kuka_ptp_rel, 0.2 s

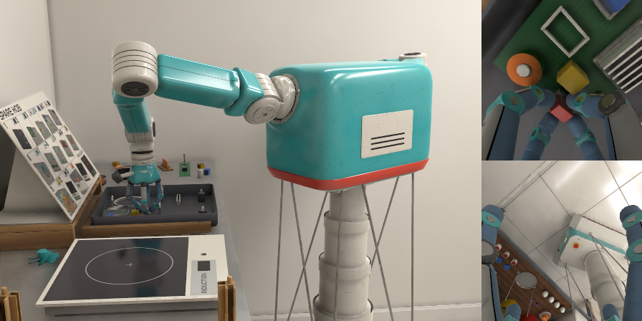R joints 72 77 -68 121 -87 84 81, 391 -302 927, -1 1 -100, -93 37 1, 126, tips 0 -73 123, 72 0 123, 0 72 123, -72 0 123. L joints 40 108 -69 126 -92 54 92, 278 476 835, -1 -3 -100, 49 87 -3, 15, tips 0 15 123, 17 0 123, 0 -13 123, -16 0 123. Torso joints 416. Base. Camera -975 1045 1296, 80 -56 -24, -58 -82 0

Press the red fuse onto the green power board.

L: PTP_REL {A1 0.11, A2 0.11, A3 0.11, A4 -0.06, A5 0.30, A6 0.16, A7 -0.21}
L: GRIP(22.7)
L: SET_index({index_x -1.3, index_y 0.0, index_z -0.6})
L: SET_ring({ring_x 1.1, ring_y 0.0, ring_z -0.6})
